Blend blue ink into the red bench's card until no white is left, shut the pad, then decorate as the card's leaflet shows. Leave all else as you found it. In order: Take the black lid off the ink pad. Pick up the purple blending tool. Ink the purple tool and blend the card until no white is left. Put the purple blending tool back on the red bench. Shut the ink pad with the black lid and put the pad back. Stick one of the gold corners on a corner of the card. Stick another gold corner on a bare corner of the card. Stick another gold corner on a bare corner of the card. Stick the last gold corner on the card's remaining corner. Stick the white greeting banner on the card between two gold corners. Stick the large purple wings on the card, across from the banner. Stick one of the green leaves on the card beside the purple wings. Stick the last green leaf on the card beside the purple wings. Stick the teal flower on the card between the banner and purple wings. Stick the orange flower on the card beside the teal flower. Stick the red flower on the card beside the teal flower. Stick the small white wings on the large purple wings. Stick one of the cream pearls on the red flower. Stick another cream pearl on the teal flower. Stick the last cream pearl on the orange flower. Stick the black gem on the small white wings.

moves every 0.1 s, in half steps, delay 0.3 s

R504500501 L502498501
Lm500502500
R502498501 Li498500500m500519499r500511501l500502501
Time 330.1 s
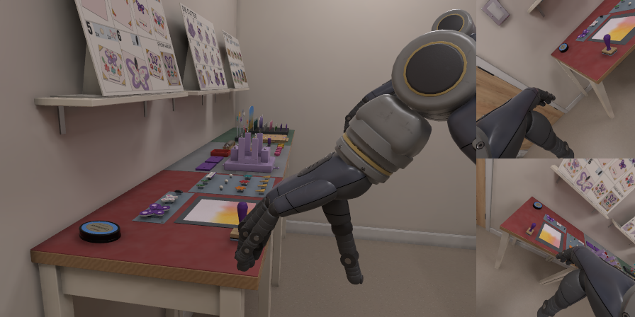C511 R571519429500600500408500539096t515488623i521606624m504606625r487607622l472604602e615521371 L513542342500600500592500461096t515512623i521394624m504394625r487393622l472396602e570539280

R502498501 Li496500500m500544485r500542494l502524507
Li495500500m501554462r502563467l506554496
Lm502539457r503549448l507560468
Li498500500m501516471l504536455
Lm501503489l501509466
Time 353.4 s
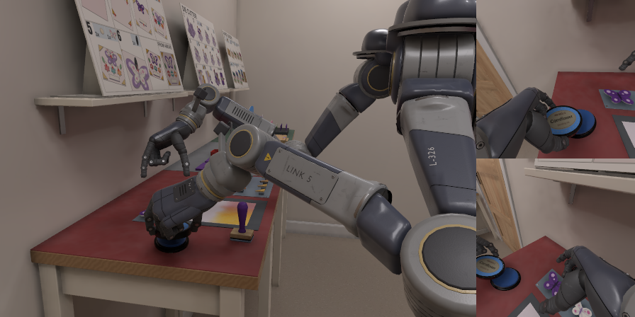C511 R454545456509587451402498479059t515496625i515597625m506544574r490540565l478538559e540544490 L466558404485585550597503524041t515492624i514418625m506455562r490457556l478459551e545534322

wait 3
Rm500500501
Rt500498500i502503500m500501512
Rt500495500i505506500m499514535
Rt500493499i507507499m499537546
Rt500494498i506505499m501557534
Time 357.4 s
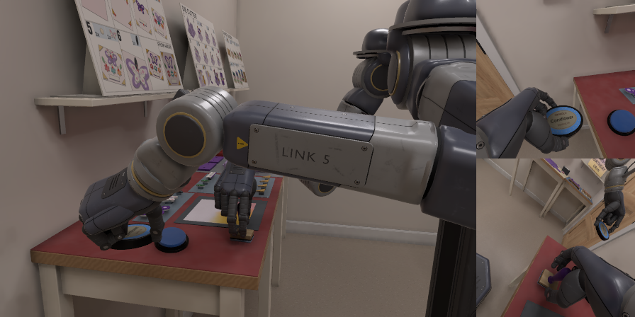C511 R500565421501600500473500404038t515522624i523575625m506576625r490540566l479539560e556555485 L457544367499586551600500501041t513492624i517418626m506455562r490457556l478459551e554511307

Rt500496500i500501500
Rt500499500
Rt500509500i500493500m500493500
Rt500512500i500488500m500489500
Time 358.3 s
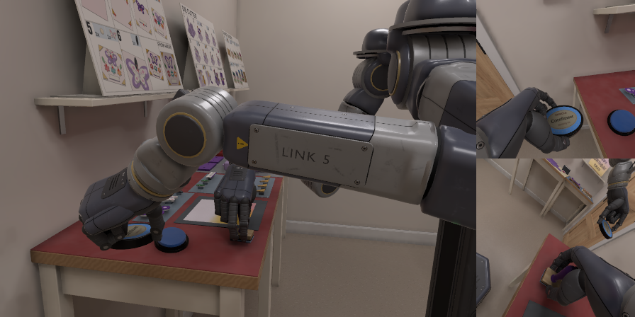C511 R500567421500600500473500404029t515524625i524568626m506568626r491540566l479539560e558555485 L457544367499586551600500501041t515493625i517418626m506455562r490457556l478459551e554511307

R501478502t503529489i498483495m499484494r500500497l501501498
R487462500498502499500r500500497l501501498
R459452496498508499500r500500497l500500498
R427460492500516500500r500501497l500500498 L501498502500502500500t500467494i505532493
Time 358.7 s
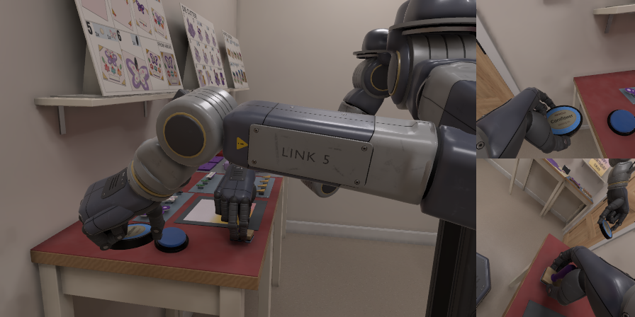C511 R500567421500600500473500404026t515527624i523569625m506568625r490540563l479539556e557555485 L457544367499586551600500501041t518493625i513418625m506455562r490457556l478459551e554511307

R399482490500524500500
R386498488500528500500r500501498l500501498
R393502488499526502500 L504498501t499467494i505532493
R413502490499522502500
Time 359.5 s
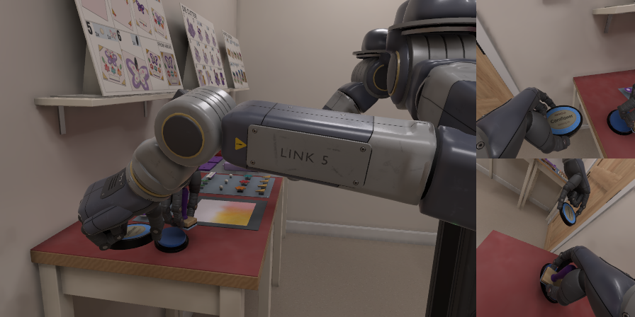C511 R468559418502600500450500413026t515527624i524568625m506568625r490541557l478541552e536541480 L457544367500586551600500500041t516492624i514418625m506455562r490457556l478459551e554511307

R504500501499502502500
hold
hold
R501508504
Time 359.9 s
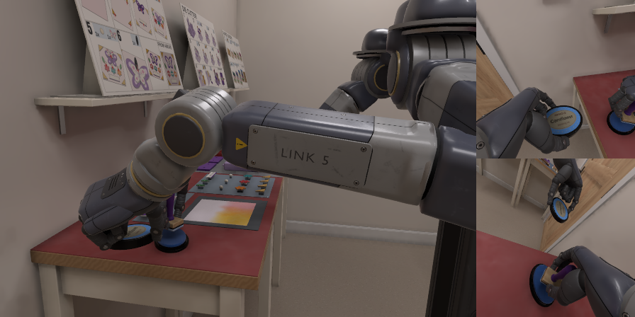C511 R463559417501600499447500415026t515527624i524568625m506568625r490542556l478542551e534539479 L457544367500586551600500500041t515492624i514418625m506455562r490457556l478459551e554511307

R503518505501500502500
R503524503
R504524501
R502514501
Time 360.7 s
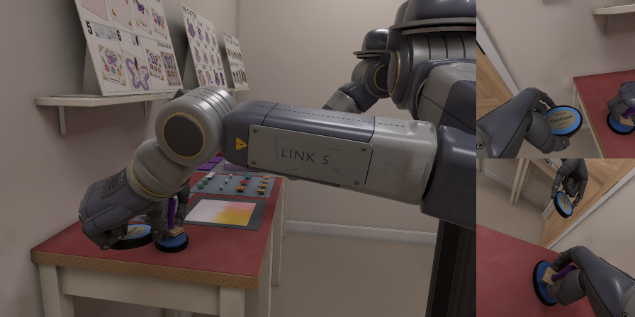C511 R463564418499600500446499416026t515527624i524568625m506567625r490542556l478542551e536541479 L457544367500586551600500500041t515492624i514418625m506455562r490457556l478459551e554511307

R514476569e507508538
R519486589
R520498598
R519512589
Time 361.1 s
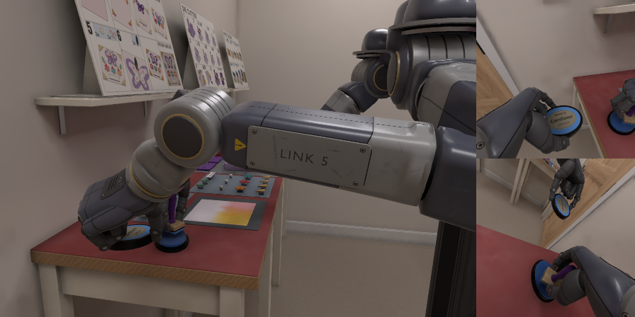C511 R464561421499600500446500416026t515527624i524568625m506568625r490542556l478542551e536541481 L457544367500586551600500500041t515492624i514418625m506455562r490457556l478459551e554511307

R515524574 Lt500467494
R510530543
R504528516
R501518502
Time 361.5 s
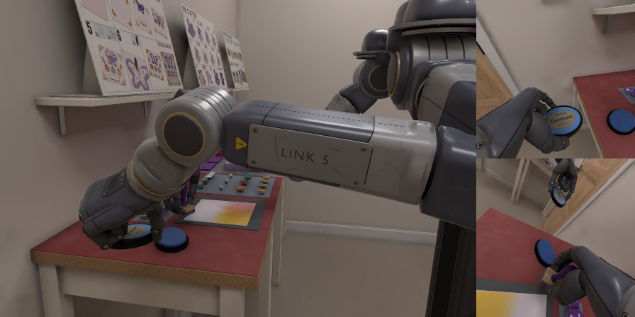C511 R467560440499600499446499416026t515527624i524568625m506568625r490542556l478542551e542546490 L457544367500586551600500500041t515492624i514418625m506455562r490457556l478459551e554511307

hold
hold
Lt504467495
hold
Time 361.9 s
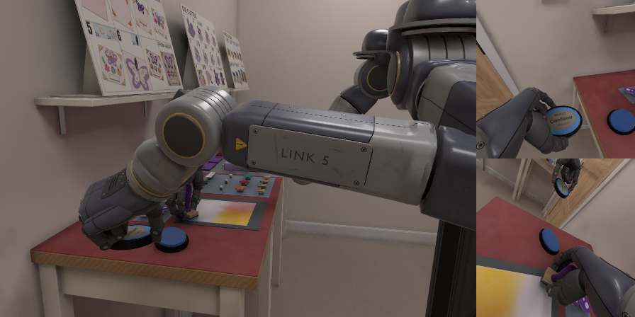C511 R468566446499600500446499416026t515527624i524568625m506568625r490542556l478542551e545548491 L457544367500586551600500500041t513492624i514418625m506455562r490457556l478459551e554511307

hold
R504506501501498498500
R506510508
R514508544500500500500
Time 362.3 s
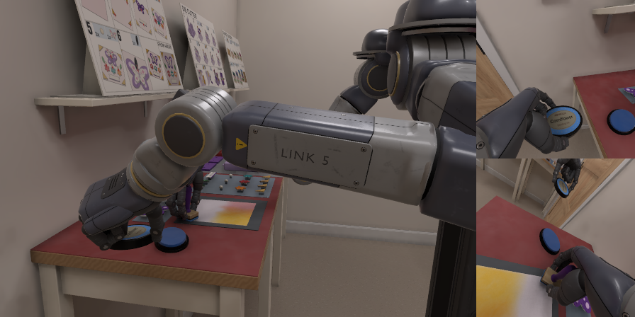C511 R468566446499600500446500416026t515527624i524568625m506568625r490542556l478542551e545548491 L457544367500586551600500500041t514492624i514418625m506455562r490457556l478459551e554511307

R521504588
R524504612
R526504619
R526504619
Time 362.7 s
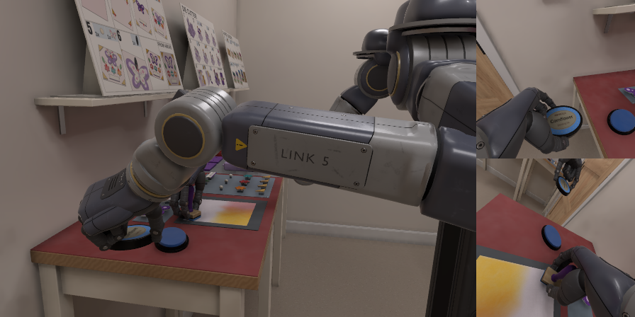C511 R470567452500600500447500415026t515527624i524568625m506568625r490542556l478542551e547549492 L457544367500586551600500500041t514492624i514418625m506455562r490457556l478459551e554511307

R529504611
R540504567
R549504511
R526502449
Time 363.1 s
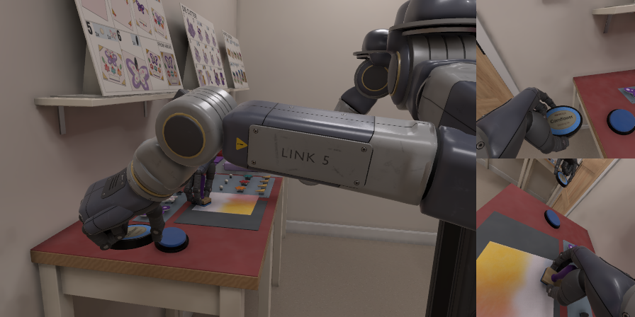C511 R475567476499600500447499415026t514527624i524568625m506568625r490542556l478542551e553551499 L457544367500586551600500500041t514492624i514418625m506455562r490457556l478459551e554511307

R496502405
R481504385
R477504384
R477504382
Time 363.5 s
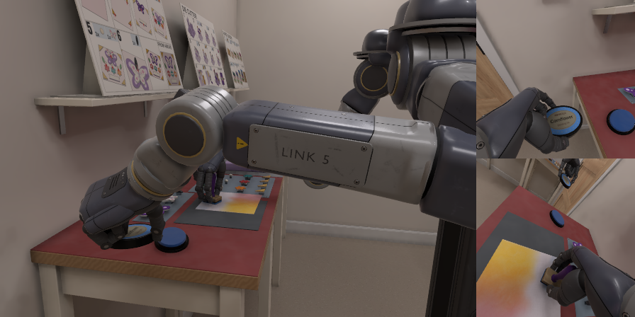C511 R481567474500600500447500415026t514526624i523567625m506567625r490542556l478542551e558554499 L457544367500586551600500500041t514492624i514418625m506455562r490457556l478459551e554511307

R486502389t504531489i498486496m500486495r500501500
R526502422
R564504469
R562504536
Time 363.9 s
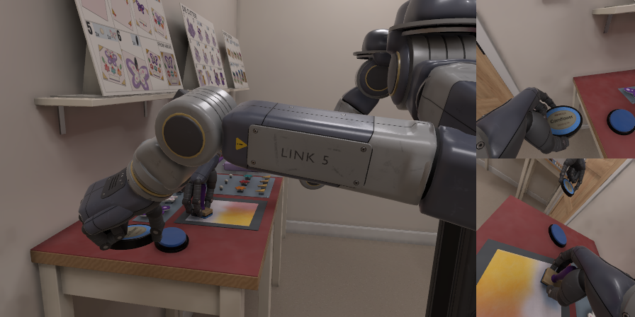C511 R476567449500600500447501415026t514526624i523567625m506567625r490542556l478542551e552552493 L457544367500586551600500500041t514492624i514418625m506455562r490457556l478459551e554511307

R543502591
R529504618
R526504621
R526502621
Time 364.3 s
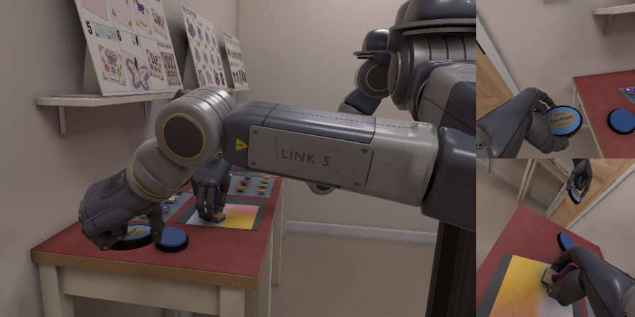C511 R485567448500600500447500415026t514527624i523567625m506568625r490543556l478542551e558555490 L457544367500586551600500500041t514492624i514418625m506455562r490457556l478459551e554511307

R520502613
R489502576
R457504531
R454502465
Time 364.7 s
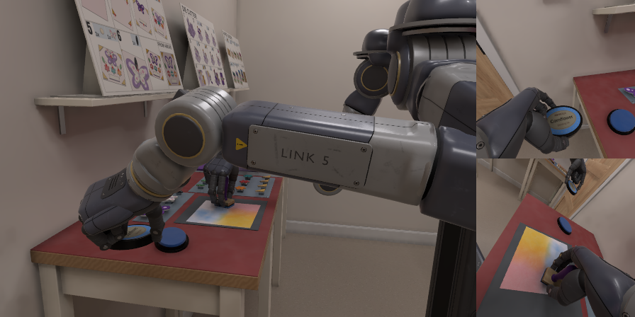C511 R490567473499600500447499415026t514527624i523568625m506568625r490543556l478542551e565557494 L457544367500586551600500500041t514492624i514418625m506455562r490457556l478459551e554511307

R467502410
R477502384 Lt504467494
R480502381
R479502383
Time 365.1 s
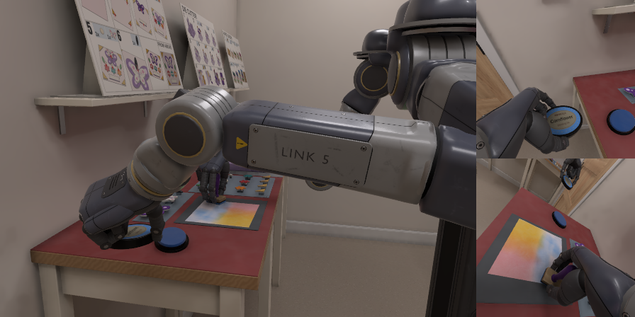C511 R483567474500600500447500415026t514526624i523567625m506567625r490543556l478542551e560555497 L457544367500586551600500500041t514492624i514418625m506455562r490457556l478459551e554511307

R472502393e462482480
R447502440
R430502497
R459502559
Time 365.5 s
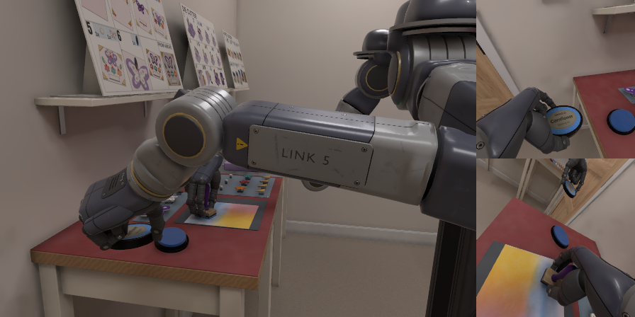C511 R478567449501600500447501415026t514526624i523567625m506567625r490543556l478542551e554553492 L457544367500586551600500500041t516492624i514418625m506455562r490457556l478459551e554511307

R503502601
R525502618
R529500618
R529500618
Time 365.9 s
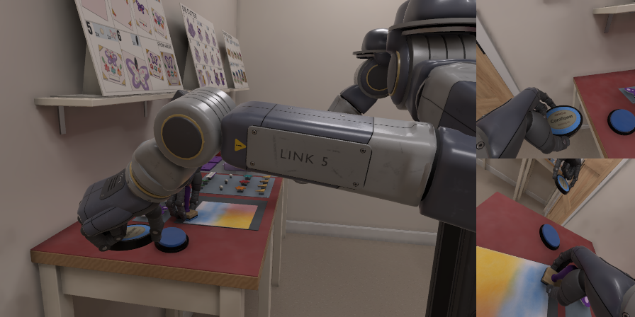C511 R468568452501600500447501415026t514526624i523567625m506567625r490543556l478542551e545548492 L457545367500586551600500500041t516492624i514418625m506455562r490457556l478459551e554511307

R529502609
R538502566 Lt501467495
R545502512
R523502451
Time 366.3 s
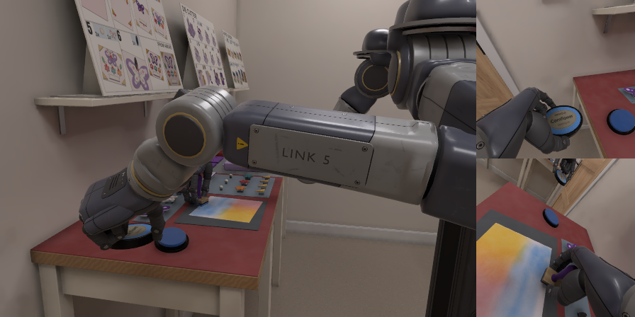C511 R473567477500600500447500415026t514527624i523567625m506568625r490543556l478542551e552550499 L457544367500586551600500500041t516492624i514418625m506455562r490457556l478459551e554511307

R495502406
R481502385t505530489m499485494
R477502382
R478502380
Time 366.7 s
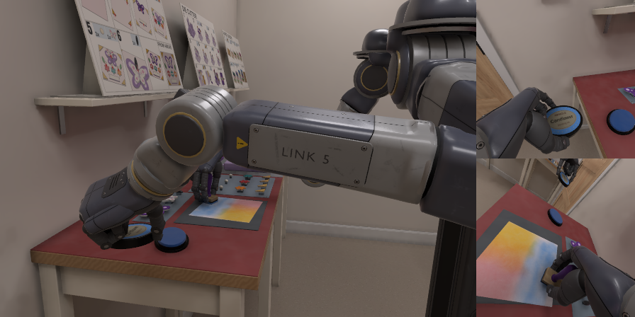C511 R478567475500600500447500415026t514526624i523567625m506568625r490543556l478542551e557552499 L457544367500586551600500500041t515493624i514418625m506455562r490457556l478459551e554511307

R478502389
R472502435
R469500491
R489500551
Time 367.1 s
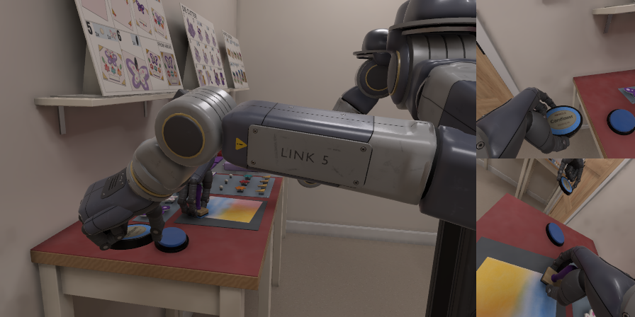C511 R473567450501600500447501415026t516526624i523567625m505567625r490543556l478542551e551551493 L457544367500586551600500500041t515493624i514418625m506455562r490457556l478459551e554511307

R513500596
R525500616t501530488
R528502619
R527502617
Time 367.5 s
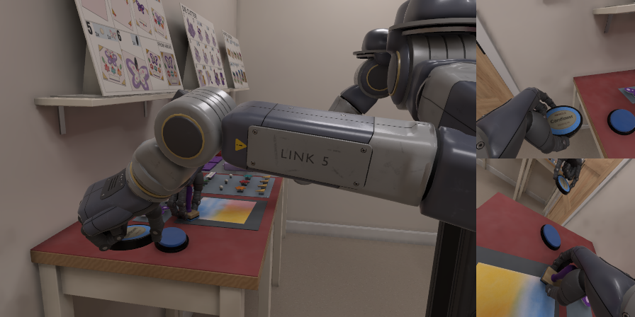C511 R469567452500600500447500415026t516526624i523568625m505567625r490543556l478542551e546548492 L457544367500586551600500500041t515493624i514418625m506455562r490457556l478459551e554511307

R532500606
R564500557
R588500500
R555500442e537522480
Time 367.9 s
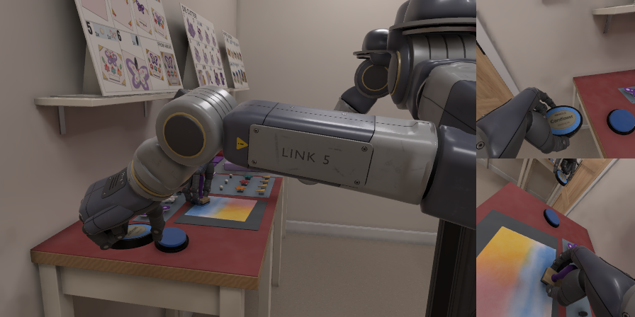C511 R474567477500600500447500415026t515526624i523567625m505567625r490543556l478542551e553550499 L457544367500586551600500500041t515493624i514418625m506455562r490457556l478459551e554511307

R505500401
R479502383
R477502384
R479502385
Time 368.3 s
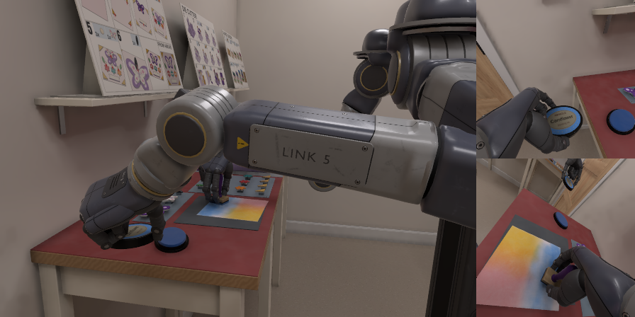C511 R486567473500600500447500415026t515526624i523567625m505567625r490543556l478542551e562555498 L457544367500586551600500500041t515493624i514418625m506455562r490457556l478459551e554511307

R483502390
R496502430
R512500483
R521500546
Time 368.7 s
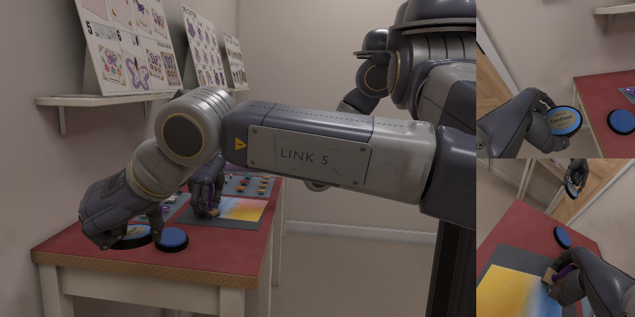C511 R480568448500600500447501415026t515526624i523567625m505567625r490543556l478542551e556554493 L457544367500586551600500500041t515493624i514418625m506455562r490457556l478459551e554511307

R527500596
R527500617
R526500619
R526500619
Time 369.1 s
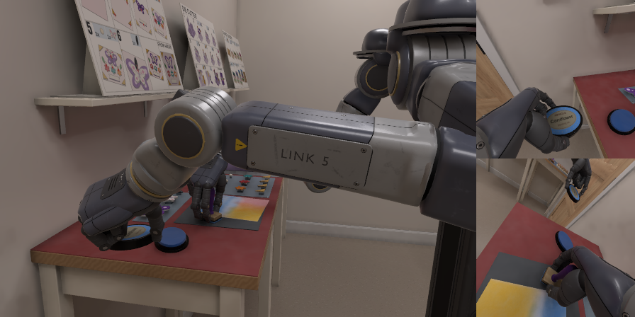C511 R483568449500600500447500415026t515526624i523567625m505567625r490543556l478542551e556554491 L457544367500586551600500500041t515493624i514418625m506455562r490457556l478459551e554511307

R525500610
R523502568
R516502515
R499500454
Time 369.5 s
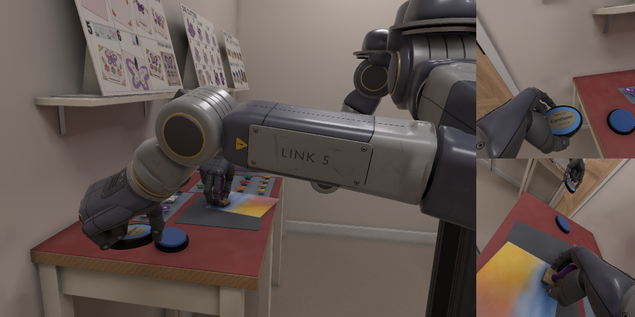C511 R488567474500600500447499415026t514526624i523567625m505567625r490543556l478542551e563556496 L457544367500586551600500500041t515493624i514418625m506455562r490457556l478459551e554511307

R485502405
R477502384
R478502380
R478502380 Lt501466494
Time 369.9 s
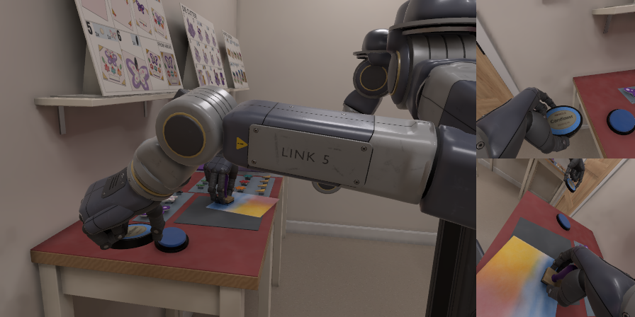C511 R489567473500600500447500415026t514526624i523567625m505567625r490543556l478542551e565557496 L457544367500586551600500500041t515493624i514418625m506455562r490457556l478459551e554511307

R479500389
R488500429
hold
hold
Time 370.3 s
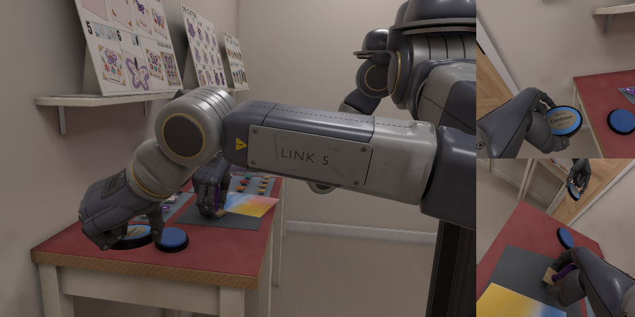C511 R484568448501600500447501415026t514526624i523567625m505567625r490543556l478542551e559555492 L457544367500586551600500500041t514492624i514418625m506455562r490457556l478459551e554511307

hold
R502490499 L508502509
R501478496 L518506516502502501500
R493462489 L531512530506502502500
